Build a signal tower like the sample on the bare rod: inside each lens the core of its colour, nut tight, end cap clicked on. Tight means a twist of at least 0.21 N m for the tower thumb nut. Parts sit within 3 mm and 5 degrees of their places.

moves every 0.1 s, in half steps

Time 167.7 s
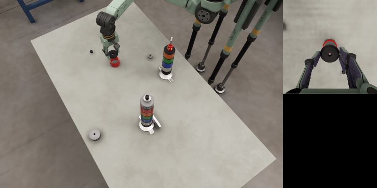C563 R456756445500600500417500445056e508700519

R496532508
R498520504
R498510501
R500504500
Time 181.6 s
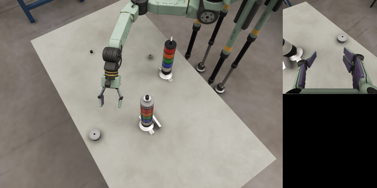C563 R456751359489573432401501517079e496706485

R436534413497528502500
R436536413497528502500
R442538418497526502500
R455536431497520502500
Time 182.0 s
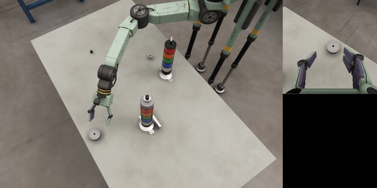C563 R442759341476572435406501535079e496709463

R468532452498514504500
R480524470
R489516483500504503500
R494510489
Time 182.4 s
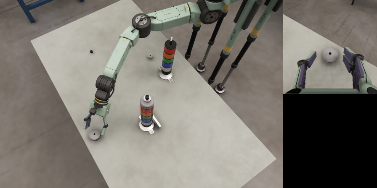C563 R437765334471571436409500541079e498712452

R498506494
R500502497
hold
hold
hold
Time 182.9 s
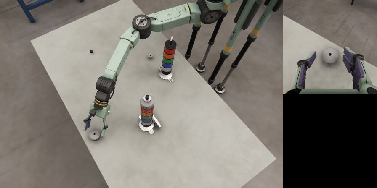C563 R437765333471571436409500542079e499712451

hold
R498510497
R498518494
R497524492
R497524492
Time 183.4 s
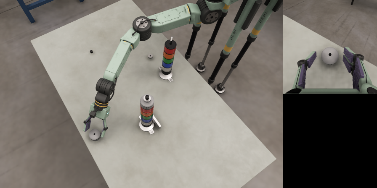C563 R436769332471571436409500542079e499714449

R498522494
R499516496
R498512497
R498508497
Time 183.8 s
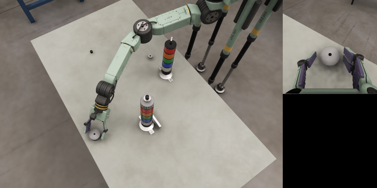C563 R436772331470571436409500542079e500717447

R500504497
hold
hold
hold
R500500500499500498471
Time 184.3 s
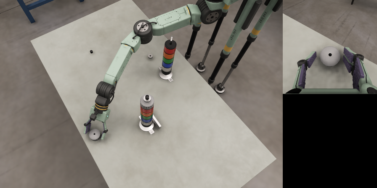C563 R436773331470571436409500542079e500717447

hold
hold
hold
hold
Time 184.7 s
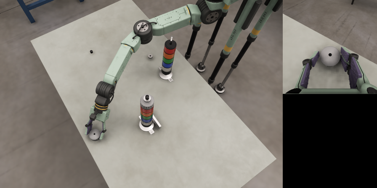C563 R436773331471571436409500542059e500717447

hold
hold
hold
R502488503501500502492
R508464507501498502500
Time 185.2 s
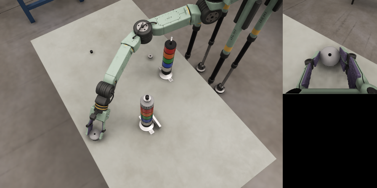C563 R436772331471571436409500542056e500717448

R522440518500492500500
R540422535499484498500
R555422546499478498500
R564428554500476500500
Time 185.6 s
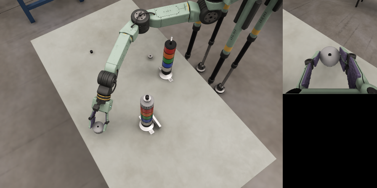C563 R444757338477570433405500533056e497709461

R571436559502474499500
R574440559500472497500
R576442563500470497500
R575444561502472499500
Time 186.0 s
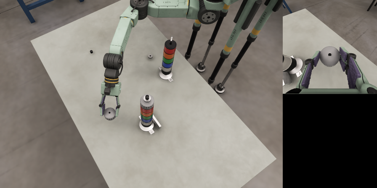C563 R460744351490571430401500514056e496703479

R578442561500472500500
R578442561499474498500
R576442563500474497500
R575442561500476497500
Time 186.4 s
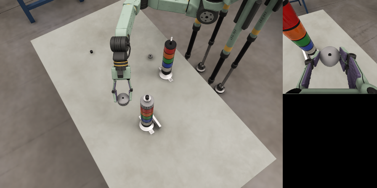C563 R476732364503571429400499496056e498700494

R576444560502478499500
R578442561502478499500
R578442561502476499500
R575442561499478498500
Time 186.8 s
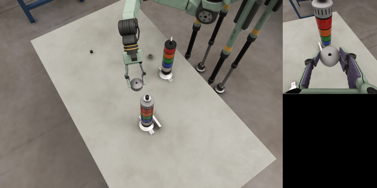C563 R493720377514571431402499480056e502697505

R575442561499478498500
R575442561500478497500
R576442563502478499500
R575442561502478499500
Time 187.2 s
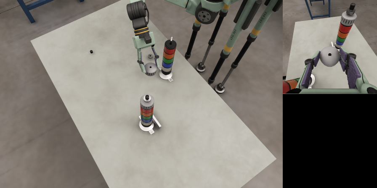C563 R509707390524571434406499466056e506696515

R576440563499476498500
R576442563499476498500
R575442564500474497500e513492520
R573444565502472499500
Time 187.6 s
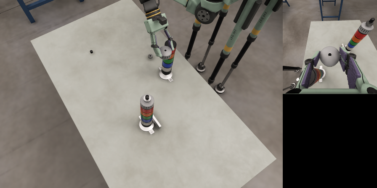C563 R525695403535571438413499451056e510694521

R564452559502474499500
R551466546499480498500
R536482533499484498500
R522496521500490497500
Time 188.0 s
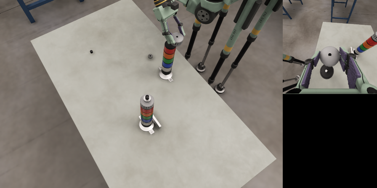C563 R537688414543571444421499438056e511695523

R511502511500494497500
R506504505
R501504502
hold
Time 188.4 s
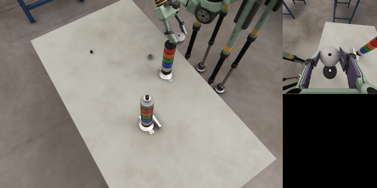C563 R538688415545571445423500436056e511696524

hold
R500498500500500500504
hold
hold
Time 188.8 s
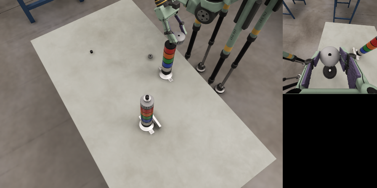C563 R538688415545571446423500436056e511696524

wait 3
R490500510
R480500523
R476500528
R476500528
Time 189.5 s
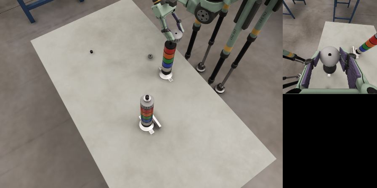C563 R535688419545570445423500436056e512699526

R482500519
R488502514
R495504506
R497506502
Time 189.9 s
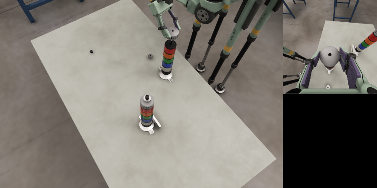C563 R532689423545570445423500436056e513701528

R500510500e504500505
R500514500
R500524500
R500534500
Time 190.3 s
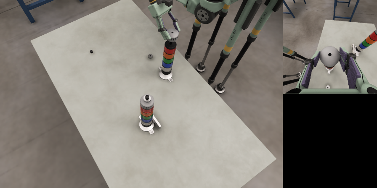C563 R532692423545571446423500436056e514702529

R500540500
R500540500
R500538500
R500532500
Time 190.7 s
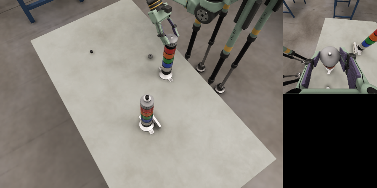C563 R532701423545570445423500436056e515709530

R500522500
R501512502
R498504501
hold
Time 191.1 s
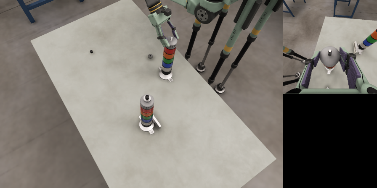C563 R532704423545570445423500436056e515711531

hold
hold
R500500500500500500520
hold
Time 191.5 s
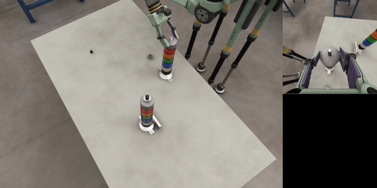C563 R532704423545571446423500436059e515711531

hold
hold
hold
hold
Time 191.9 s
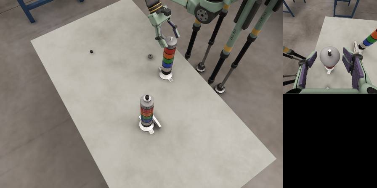C563 R532704423545571446423500436076e515711531

R493494511501500502500
R480482526501498502500
R465488547505494506500
R456516567515488513500e515492519
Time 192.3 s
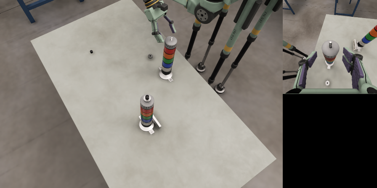C563 R527703430544574449425499434076e517710532

R454550571522484518474
R464578561523482523500e517504519
R471594550524480524500e526482530
R473600544522480526500e534456534
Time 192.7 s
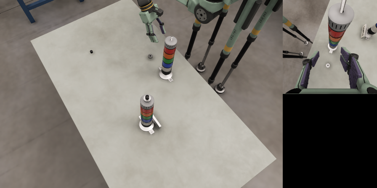C563 R519720443537587468435500424059e521709537

R471602538521478527500e527464525
R474604528521478527500e517468515
R477602523519480528500e509482505
R482600522518480529500e505498504
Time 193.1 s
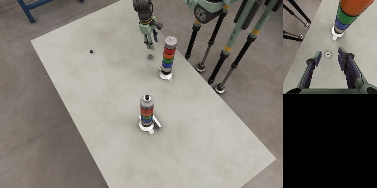C563 R514743449522597487448500415050e526703541

R486600521516480531500
R489596521514482532500
R493590518511484527500
R496568511506490518500
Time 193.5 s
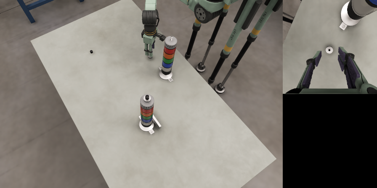C563 R512763453504600498459500409050e527707543

R498550507506494511500
R500534503
R500520500500500503500
R500510500500500503500
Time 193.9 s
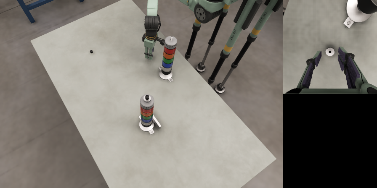C563 R511769454500600500461500408050e527710543

R500504500
hold
hold
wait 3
R500508500
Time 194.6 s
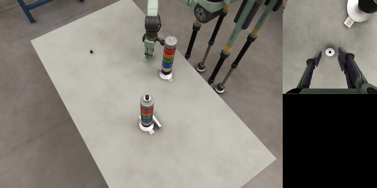C563 R511770454500600500461500408050e527710543

R500518500
R500522500
R499520498
R500514500
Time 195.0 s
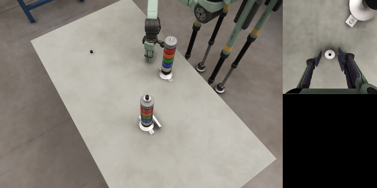C563 R511774454500600500461500408050e527712543

R500508500
R500504500
hold
hold
R500500500500500500473
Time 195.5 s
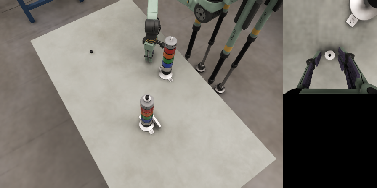C563 R511775454500600500461500408050e527712543

hold
hold
hold
hold
